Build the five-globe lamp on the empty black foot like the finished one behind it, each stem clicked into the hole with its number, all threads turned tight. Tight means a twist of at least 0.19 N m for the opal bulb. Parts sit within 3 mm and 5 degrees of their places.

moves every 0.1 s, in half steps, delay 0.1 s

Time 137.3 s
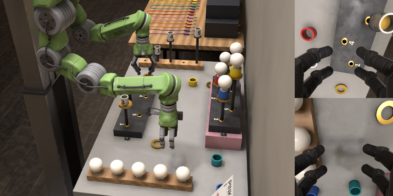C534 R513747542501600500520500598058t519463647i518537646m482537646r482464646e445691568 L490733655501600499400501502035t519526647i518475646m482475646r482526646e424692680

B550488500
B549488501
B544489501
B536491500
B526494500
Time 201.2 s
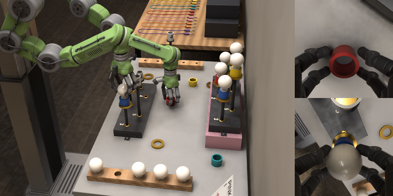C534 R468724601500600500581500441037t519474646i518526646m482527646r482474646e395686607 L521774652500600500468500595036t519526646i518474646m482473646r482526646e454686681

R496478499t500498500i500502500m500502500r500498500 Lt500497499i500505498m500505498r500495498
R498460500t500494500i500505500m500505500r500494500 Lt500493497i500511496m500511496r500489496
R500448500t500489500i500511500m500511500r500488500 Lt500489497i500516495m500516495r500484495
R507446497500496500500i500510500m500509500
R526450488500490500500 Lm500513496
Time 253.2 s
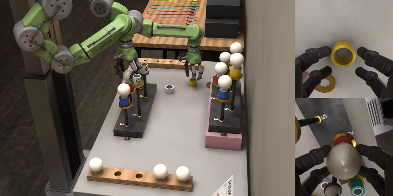C534 R472730641500600500421500561036t519474646i518526646m482526646r482474646e404690611 L553767694500600500467500595039t518527647i518472646m482473647r482528647e478691703

R498502500500610500500e502500500
R498502500500610500500
R498500500500608500500e502506500
R498502500500608500500e500500500
R498502500500610500500e500498500
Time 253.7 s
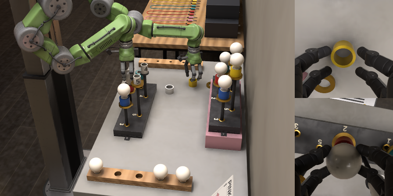C534 R471730641500600500511500599036t519474646i518526646m482526646r482474646e404691611 L553767694500600500467500595039t518527647i518472646m482473647r482528647e478691703

R498500500500610500500e500500500
R498500500500608500500e500502500
R498502500500610500500i501488497m501489497r501511497e502504500
R498502500500610500500i501488497m501489497r501511497e500502500
R498500500500608500500i501488497m501489497r501511497e500502500
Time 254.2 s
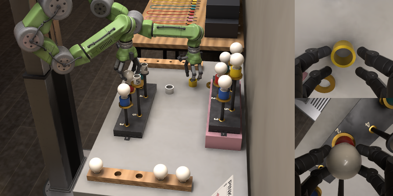C534 R472730641500600500591500542036t519474646i518526646m482526646r482474646e404691611 L553767694500600500467500595039t518527647i518472646m482473647r482528647e478691703

R498500498500606500500i501488497m501489498r501511497
R498500498500600500500i501488497m501489497r501511497
R498500500500582500500i501488497m501489497r501511497
R498500500500558500500i501488497m501489497r501511497
R498500500500532500500i501488497m501489497r501511497
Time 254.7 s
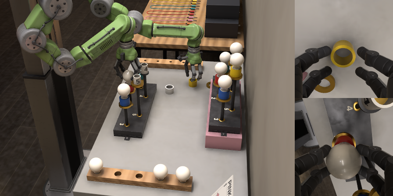C534 R472730641500600500591500458036t519474646i518526646m482526646r482474646e405694611 L553767694500600500467500595039t518527647i518472646m482473647r482528647e477691703

Ri501488497m501489497r501511497
Ri501488497m501489497r501511497
Ri501488497m501489497r501511497
Ri501488497m501489497r501511497
Ri501488497m501489497r501511497
R496502497i501488497m501489497r501511497
Ri501488497m501489497r501511497
R496502497i502488497m502489498r502511497
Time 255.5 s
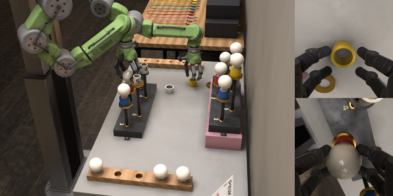C534 R472730641500600500587500450036t519474646i518526646m482526646r482474646e405695611 L553767694500600500467500595039t518527647i518472646m482473647r482528647e477691703

Ri502488497m502489498r502511497
Ri502488497m502489498r502511497
Ri502488497m502489497r502511497
Rt500504499i501494499m501494499r501506499
Rt500501500i500499500m500499500r500501500
Rt500499500i500501500m500501500r500499500
Rt500498500i500502500m500502500r500499500
Rt500498500i500502500m500502500r500498500
R498500498t500498500i500502500m500503500r500497500
R498500498500486500500t500498500i500502500e498492500 Le502500500
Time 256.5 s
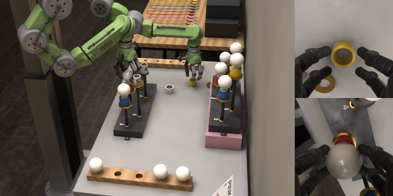C534 R471731640500600500587500450042t519471646i518529646m482528646r482472646e405695611 L553767694500600500467500595039t518527647i518472646m482473647r482528647e477691703

R498500500500458500500
R498500500500430500500
R498498500500408500500
R498498500500396500500
R498500500502392500500e492476497 Le502502500
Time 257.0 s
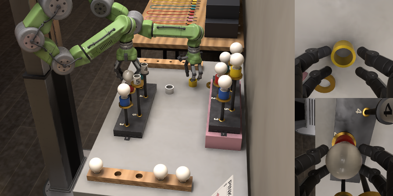C534 R472731640500600500600500506045t519470646i518530646m482530646r482469646e404692611 L553767694500600500467500595039t518527647i518472646m482473647r482528647e477691703

R498500500502392500500i500501500
R498498500500392498500t500499500m500501500r500499500
R496498499500390498500
R498498500500390500500e500494500
R498500500500392500500
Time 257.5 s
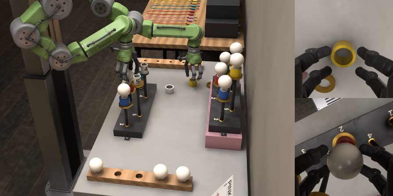C534 R471731640500600500546500589047t519469646i518531647m482531646r482469646e403686610 L553767694500600500467500595039t518527647i518472646m482473647r482528647e477692703

R498500500500392500500e502500500
R498498500500392500500e502504500
R498500502500390500500e504506501 Le502494500
R498498502500390500500
R498498500500390500500e500498500
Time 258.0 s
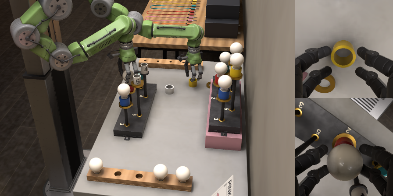C534 R471731640500600500449500586047t519469646i518532647m482531646r482469646e403687610 L553767694500600500467500595039t518527647i518472646m482473647r482528647e477692703

R496500499500392500500e500504500
R498500500500392500500e500504500
R498498500500392500500
R498500500500392500500e500496500
R498500500500390498500e500504500 Le502494500
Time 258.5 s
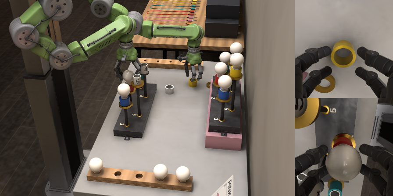C534 R471731640499600500400499501047t519469646i518532647m482531646r482469646e403685610 L553767694500600500467500595039t518527647i518472646m482473647r482528647e477692703

R498498500500390498500e500504500
R498498500500392500500e502500500
R498500500500390500500e502502500
R498500500500390500500e500502500
R498500500500392500500e500500500
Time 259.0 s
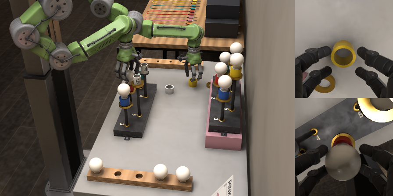C534 R472731640500600500448500415047t519469646i518532647m482531646r482468646e403686610 L553767694500600500467500595039t518527647i518472646m482473647r482528647e477692703

R498498500500394500500e500500500
R498498500500396500500e500502500
R498500500500408500500
R498500500502428500500
R498498500502454500500
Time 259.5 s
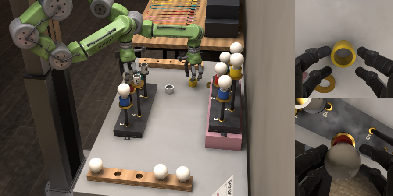C534 R472731640500600500536500407047t519469646i518532647m482531646r482468646e403686610 L553767694500600500467500595039t518527647i518472646m482473647r482528647e477692703

hold
hold
R498500500500500500500
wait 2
Rt500504500i500495500m500495500r500505500
R496498501500502500500
Rt500504500i500495500
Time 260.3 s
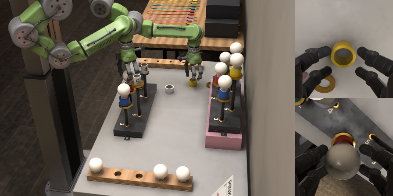C534 R472731640500600500549500413046t519469646i518531647m482531646r482469646e402684610 L553767694500600500467500595039t518527647i518472646m482473647r482528647e477692703

R498500500t500499500i500495500m500495500r500505500
Rt499500500i500499500m500499500r500501500
R498500500500504500500t500504499i500494499m500495499r500505499
R498500500500528500500t500509498i500489497m500490497r500511497
R498500500500558500500t500510498i500486496m500487496r500514496
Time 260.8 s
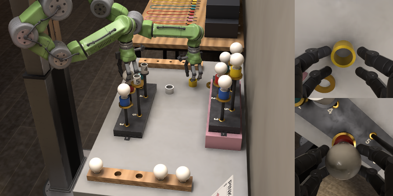C534 R471731640500600500545500411039t519472646i518526647m482525646r482474646e402684610 L553767694500600500467500595039t518527647i518472646m482473647r482528647e477692703

R498498498498586500500t500506499i500491498m500492498r500508498
R498498500498606500500i500492498m500493498r500508498
R498498500500614498500t500506498i500491497m500492498r500510497
R498498498500616498500t500508498i500489497m500491498r500511497
R500498498500616500500i500488497m500489497r500513497e508512503
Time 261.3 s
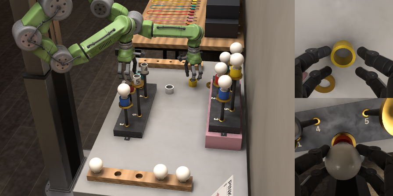C534 R471731640500600500458500409037t519473646i518525646m482524646r482474646e403690610 L553767694500600500467500595039t518527647i518472646m482473647r482528647e477692703

R500498498500616500500t500509498e506502503
R500498498498614500500e504498503
R500498498498614500500e504498503
R499498496500614500500e502498500
R499498496500616500500e502498500
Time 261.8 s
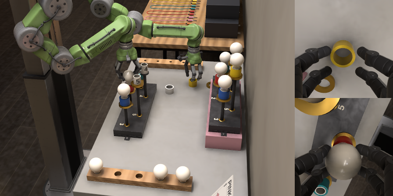C534 R471731641500600500400500494036t519474646i518525647m482524646r482475646e404691610 L553767694500600500467500595039t518527647i518472646m482473647r482528647e477692703

R499498496500616500500e502498500
R499498496500614500500e502498500
R497498495500614500500e502498500
R497498495500616500500e502496500
R497498495500616500500t499507498i500487496e502496500
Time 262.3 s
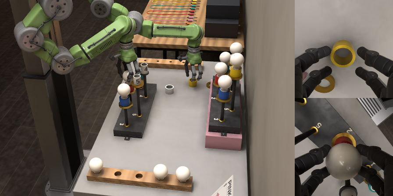C534 R472731641500600500448500585036t519474646i518526647m482525646r482475646e404692610 L553767694500600500467500595039t518527647i518472646m482473647r482528647e477692703

R496498497500616500500e502498500
R496498497500616500500e502498500
R496498497500614500500e502498500
R496498497500616500500e502498500
R496498497500616500500e500498500
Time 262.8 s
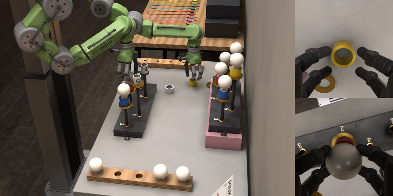C534 R472731640500600500551500586036t518474646i518526647m482525646r482476646e404691610 L553767694500600500467500595039t518527647i518472646m482473647r482528647e477692703

R496498497500616500500e502498500
R496498497500614500500
R496498497500612500500e506510503
R496498497500606500500
R498498500500586500500
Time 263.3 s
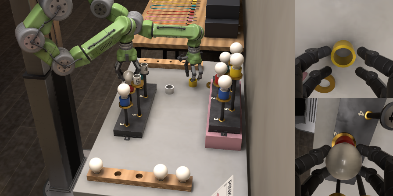C534 R471732640500600500600500497036t518474646i518526647m482525646r482475646e404693611 L553767694500600500467500595039t518527647i518472646m482473647r482528647e477692703

R498498500500562500500
R496498497500532500500t500506498i500489496m500490497r500509497
R498498498500510500500t500504499i500491498m500492498r500507498
Rt500505498i500490497m500491497r500508497
Rt500507498i500489497m500490497r500510497
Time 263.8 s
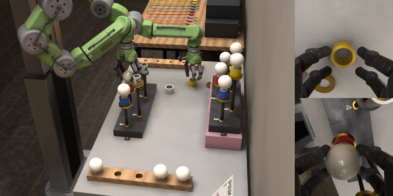C534 R472732640500600500591500459037t519473646i518525646m482524646r482474646e405696611 L553767694500600500467500595039t518527647i518472646m482473647r482528647e477692703

Rt500506499i500490498m500492498r500509498
Ri500491498
Rt500503499i500495499m500496499r500504499
R496498499500502500500t500500499i500500499m500499500r500501500
Rt500499500i500501500m500501500r500499500
Rt500498500i500502500m500502500r500498500
Rt500498500i500502500m500502500r500498500
R498498500500498498500t500497500i500502500m500502500r500497500
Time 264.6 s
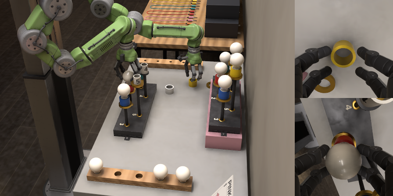C534 R471732640500600500591500458041t519471646i518528647m482526646r482472646e405695611 L553767694500600500467500595039t518527647i518472646m482473647r482528647e477692703

R498498500500486498500i500502500
R498498500500464500500t499500500
R498500500500438500500i500502500m500503500r500498500
R498500500500418500500t499500500m500503500
R498498500500408500500
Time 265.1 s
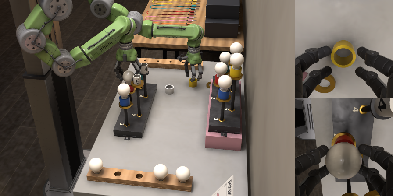C534 R472732640500600500600500492045t518469646i518530647m482529646r482470647e405694611 L553767694500600500467500595039t518527647i518472646m482473647r482528647e477692703

R496500499500406500500t500499500e494476497 Le502502500
R496500499500406500500m500501500
R498498500500404500500
R498498500500406500500
R498500502500410500500
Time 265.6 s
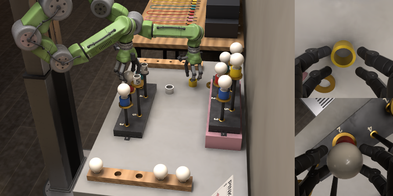C534 R471731640500600500575500566047t518469646i518531647m482531646r482469646e403689610 L553767694500600500467500595039t518527647i518472646m482473647r482528647e477692703

R498500500500422500500
R498498500500440500500
R498498500500462500500
R498500500500482500500
hold
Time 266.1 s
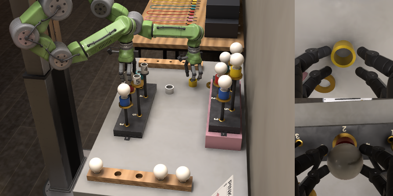C534 R471731640499600500519500598047t518469646i518531647m482531646r482469646e403686610 L553767694500600500467500595039t518527647i518472646m482473647r482528647e477692703

hold
Rt500502500i500497500m500498500r500503500 L498508500t500503500i500497500m500497500r500503500
Rt500504500i500495500m500495500r500505500 L498518498t500506500i500495500m500494500r500505500
Ri500495500 L498526498i500495500m500495500r500505500
Rt500504500i500499500m500495500r500505500 L498526500
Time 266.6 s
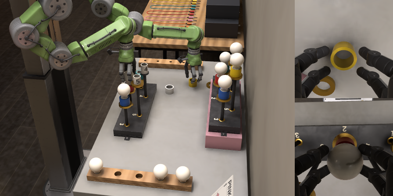C534 R471731640499600500519500598042t518471646i518529647m482529646r482472646e403686610 L553770694500600500467500595046t518531647i518469647m482469647r482531647e478692703

Rt500504500m500501500r500504500 L498520500
R498498500500504500500t500504501i500501500 L498510500
R496498499500524500500t500501500i500495499m500496499r500503499 L498504500
R498500500500546498500t500504499i500489498m500489498r500508498
R498500500500568498500t500505498i500487497m500488498r500509498 L498498500
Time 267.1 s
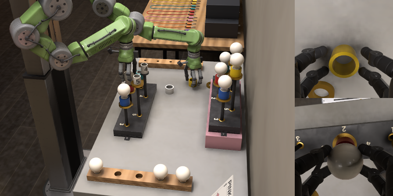C534 R471731640500600500531500595039t518474647i518529647m482529647r482475647e403686610 L553774694500600500467500595050t518533647i518467646m482467647r482533647e479693703

R498498500500582500500i500489497m500490498
R498500500500588500500t500506498i500489497m500490497r500510497
R498500498500590500500t500507498i500488497m500489497r500512497
R498498498500586500500t500508498i500487497m500488497r500513496e504510503
R498498498500580500500
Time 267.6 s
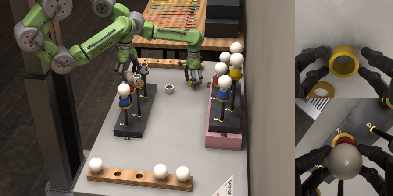C534 R471732640500600500589500546036t518475646i518527646m482526646r482476646e404691610 L553774694500600500467500595050t518533647i518467646m482467647r482533647e479693703

R498498498500562500500
R498498498500544500500t500508497
R498498498500530500500
R498498498500520498500
R498498498500512498500
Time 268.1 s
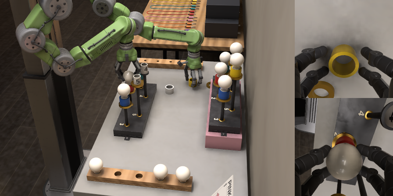C534 R471732640500600500600500504036t518474646i518526646m482526646r482476646e405694611 L553774694500600500467500595050t518533647i518467646m482467647r482533647e479693703

hold
hold
R498498498500506500500t500507499i500491498m500491498r500509498 L498498500500502500500t500497500i500503500m500503500r500497500
Rt500502499i500497499m500497499r500503499 Lt500491500i500508500m500509500r500492500
Rt500499500i500501500m500501500r500499500 Lt500488500i500512500m500512500r500488500
R498494498t500499500m500501500r500499500 Lt500488500i500512500m500512500r500488500
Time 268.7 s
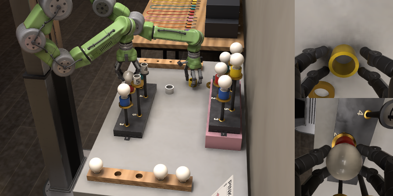C534 R471732640500600500600500502036t518474646i518526647m482527646r482476646e404694611 L553774694500600500468500595044t518530647i518470647m482470647r482530647e479693703

R498478498t500498500i500502500m500502500r500498500e502476500 Lt500498499i500503499m500503499r500497499e502500500
R498458498t500498500i500502500m500502500r500498500e502458500 Lt500495498i500508498m500508497r500493498e502502500
R502444500500500500500t500495500i500504500m500506500r500494500 Lt500491496i500513495m500514495r500487495
R508444499t500490500i500510500m500510500r500488500 Lt500488497i500516495m500516495r500484495
R533450498500496500500i500509500 L498498500t500489497i500514495
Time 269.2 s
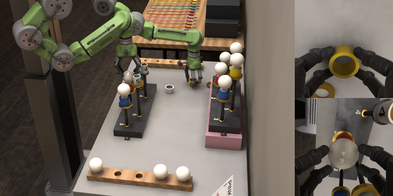C534 R472724640500600500600500500045t518470646i518530647m482530647r482472647e405687611 L553774694499600500468500595026t519521646i518479646m482480646r482521646e479693703

R562460494500492500500
R586472486500490500500
R598482474500488500500
R598490460500488498500
R592496447500486498500 L498494500
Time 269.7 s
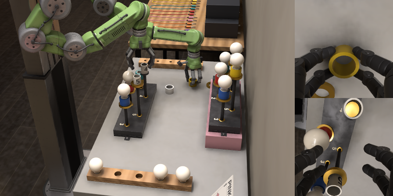C534 R490715637499600500600501507062t518461646i518539647m482539647r482461647e421678616 L553774694500600500468500595024t519520646i518480646m482480646r482520646e479693703

R581502433500484498500 L496472499
R570506421499482496500 L493448495
R556510410499482496500 L481428481
R543512402500482498500 L469418466
R532512396500482498500 L455420452
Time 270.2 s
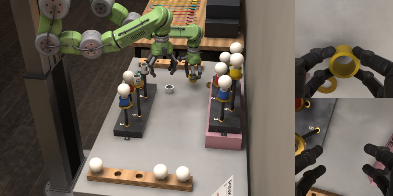C534 R511716618499600500598501522062t518461646i518539647m482539646r482461647e438676614 L552765692500600500468500595024t519520646i518480646m482480646r482520646e475694702

R522512392498480498500 L445426442
R513514391498480498500 L437432439
R504514391498480498500 L435434438
R498514392498480498500 L434436438
R492514393498480498500 L434436438
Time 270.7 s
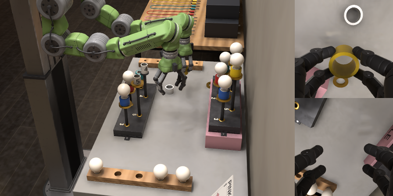C534 R517719590499600501592500539062t518461646i518539647m482539646r482461647e444676604 L538745677501600500468500595024t519520646i518480646m482480646r482520646e463693699

R488514392498480498500 L433438440
R486516394498480500500 L433438440
R481518395498482500500 L432438438
R479518397498482500500 L432440438
R477522397498482500500 L432442436
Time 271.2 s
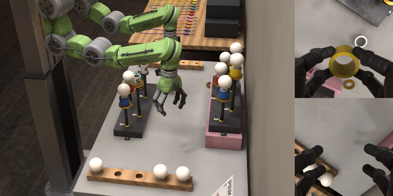C534 R515724560500600501583500555062t518461646i518539647m482539646r482461647e446675593 L520728661501600500468500595024t519520646i518480646m482480646r482520646e454687695

R475526398498482500500 L432444436
R472532402498484498500 L432446436
R471538406498486498500 L431448431
R472550412498486500500 L429454427e488466476
R475560421498486500500 L431460427e493472470
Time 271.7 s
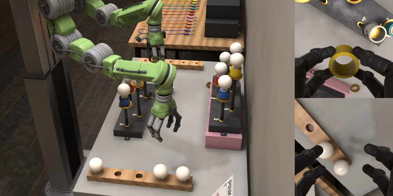C534 R508732532500600501573500568062t518461646i518539647m482539646r482461647e448675580 L502713643501600500468500595024t519520646i518480646m482480646r482520646e447675692

R480572438498488500500e506500463 L434470424e494476466
R487576457498492500500e507500471 L438480424
R492568478498494498500e505508483 L448494434
R495552495498496498500e503514492 L460506449
R497526504e502512498 L475514469e501502484
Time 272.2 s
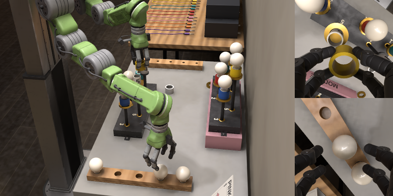C534 R504751516499600501566499575062t518461646i518539647m482539646r482461647e450676570 L486706622500600501468499595024t519520646i518480646m482480646r482520646e445670683

L488516488
L496510499
R499498504
hold
hold
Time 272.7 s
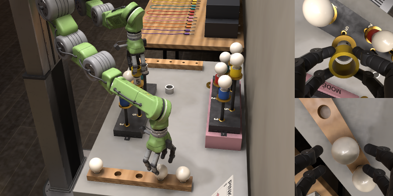C534 R503754517500600500566500575062t518461646i518539647m482539646r482461647e449678570 L482709618500600500468500595024t519520646i518480646m482480646r482520646e445671681

hold
hold
R499496504
R499494506 L497498506
hold
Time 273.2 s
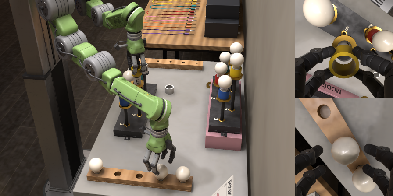C534 R504755517500600500566500575062t518461646i518539647m482539646r482461647e450678570 L482710618500600500468500595024t519520646i518480646m482480646r482520646e445671681

hold
hold
R498506502e505488497 L500504502
R499516504 L500510502
R499524504 L499512504
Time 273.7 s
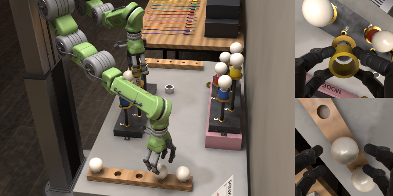C534 R504754517500600500566500575062t518461646i518539647m482539646r482461647e450677570 L482710618500600500468500595024t519520646i518480646m482480646r482520646e444671681

R497530504 L497512504t499490496i501514495m501514495r501486495
R498526502 L497512504i501514495m501514495r501486495
R498522502 L498512502i501514495m501514495r501486495
R498514502 L498518502i501514495m501514495r501486495
R497508504 L498524502i501514495m501514495r501486495
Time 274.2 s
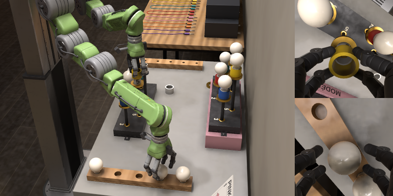C534 R504762517500600501566500575062t518461646i518539647m482539646r482461647e451678569 L483714618500600500468500595024t519520646i518480646m482480646r482520646e444674681

L499526504i501514495m501514495r501486495
R499498504 L499522504i501514495m501514495r501486495
L497516504i501514495m501514495r501486495
L498508502i501514495m501514495r501486495
R498498502 L498504502i501514495m501514495r501486495
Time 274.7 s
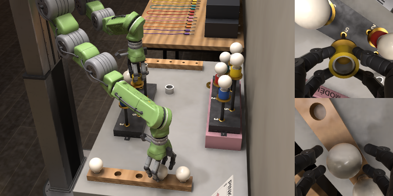C534 R504764517500600500566500575062t518461646i518539647m482539646r482461647e451679569 L483720618500600500468500595024t519520646i518480646m482480646r482520646e444678682

Li501514495m501514495r501486495
Li501514495m501514495r501486495
Li501514495m501514495r501486495
Rt500503500i500497500m500497500r500503500 Lt500492497i501510497m501510497r501490497
Rt500508500i500492500m500492500r500508500 Lt500497499i500504499m500504499r500496499
Rt500512500i500488500m500488500r500512500 Lt500501500i500499500m500499500r500501500
Rt500512500i500488500m500488500r500512500 Lt500501500i500499500m500499500r500501500
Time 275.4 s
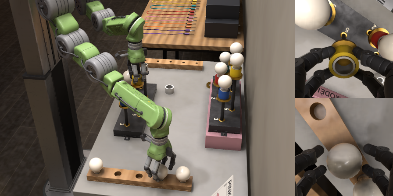C534 R504764517500600500566500575057t518464646i518536647m482536647r482464647e451679569 L482721618500600500468500595025t519520646i518479646m482480646r482521646e444678682

Rt500502500i500497499m500497500r500503500 L497496504t500502500i500499500m500498500r500502500
Rt500504499i500493498m500493498r500507498 L497480504t500502500i500498500m500498500r500502500
Rt500507498i500488497m500488497r500512497 L500462502t500506500i500494500m500494500r500506500
Rt500509498i500487497m500487497r500513497 L504458503t499513500i500487500m500488500r500513500
Rm500489497r500512497 L511462508t500513500i500487500m500487500r500513500
